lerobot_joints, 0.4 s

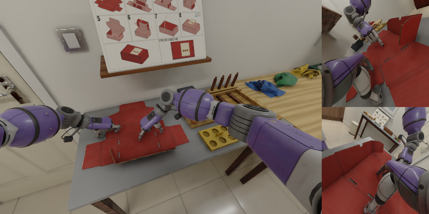R joints 86 29 -75 67 102 -64 -72, 529 -66 14, 1 1 -100, -13 99 1, 69, tips 15 -11 122, 15 102 125, 6 44 74, -10 40 66. L joints 105 27 -125 51 -11 44 73, 596 129 1, 12 -12 -98, -8 99 -14, 30, tips 16 -16 107, 16 -78 107, 6 -44 74, -10 -40 66. Torso joints 439. Base. Head -15 42. Camera 162 -22 530, 72 -19 -67, -26 -97 0
{"right_j1.pos": 85.7, "right_j2.pos": 28.6, "right_j3.pos": -75.2, "right_j4.pos": 66.9, "right_j5.pos": 102.2, "right_j6.pos": -64.1, "right_j7.pos": -72.2, "right_grip.pos": 72, "right_thumb_x.pos": 15.3, "right_thumb_y.pos": -11.0, "right_thumb_z.pos": 122.3, "right_index_x.pos": 15.5, "right_index_y.pos": 101.7, "right_index_z.pos": 124.7, "right_middle_x.pos": 6.2, "right_middle_y.pos": 43.7, "right_middle_z.pos": 74.3, "right_ring_x.pos": -9.7, "right_ring_y.pos": 40.0, "right_ring_z.pos": 66.1, "left_j1.pos": 105.3, "left_j2.pos": 27.3, "left_j3.pos": -124.6, "left_j4.pos": 50.9, "left_j5.pos": -11.0, "left_j6.pos": 44.5, "left_j7.pos": 72.5, "left_grip.pos": 31, "left_thumb_x.pos": 15.9, "left_thumb_y.pos": -15.6, "left_thumb_z.pos": 107.0, "left_index_x.pos": 16.2, "left_index_y.pos": -78.1, "left_index_z.pos": 107.4, "left_middle_x.pos": 6.1, "left_middle_y.pos": -43.5, "left_middle_z.pos": 74.1, "left_ring_x.pos": -9.7, "left_ring_y.pos": -40.0, "left_ring_z.pos": 66.1, "t1.pos": 439.0, "forward.pos": 0.0, "left.pos": 0.0, "turn_left.pos": 0.0, "pan.pos": -15.0, "tilt.pos": 41.9}

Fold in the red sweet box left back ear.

{"right_j1.pos": 85.0, "right_j2.pos": 27.7, "right_j3.pos": -76.4, "right_j4.pos": 65.6, "right_j5.pos": 100.9, "right_j6.pos": -63.7, "right_j7.pos": -72.3, "right_grip.pos": 56, "right_thumb_x.pos": 18.8, "right_thumb_y.pos": -7.3, "right_thumb_z.pos": 123.2, "right_index_x.pos": 17.6, "right_index_y.pos": 91.7, "right_index_z.pos": 126.9, "right_middle_x.pos": 6.3, "right_middle_y.pos": 43.9, "right_middle_z.pos": 74.3, "right_ring_x.pos": -9.6, "right_ring_y.pos": 39.9, "right_ring_z.pos": 66.4, "left_j1.pos": 105.4, "left_j2.pos": 26.6, "left_j3.pos": -124.6, "left_j4.pos": 50.6, "left_j5.pos": -11.0, "left_j6.pos": 44.3, "left_j7.pos": 73.0, "left_grip.pos": 31, "left_thumb_x.pos": 15.4, "left_thumb_y.pos": -15.8, "left_thumb_z.pos": 106.9, "left_index_x.pos": 16.0, "left_index_y.pos": -77.4, "left_index_z.pos": 107.5, "left_middle_x.pos": 6.1, "left_middle_y.pos": -43.5, "left_middle_z.pos": 74.2, "left_ring_x.pos": -9.7, "left_ring_y.pos": -39.9, "left_ring_z.pos": 65.4, "t1.pos": 438.2, "forward.pos": 0.0, "left.pos": 0.0, "turn_left.pos": 0.0, "pan.pos": -15.0, "tilt.pos": 41.9}
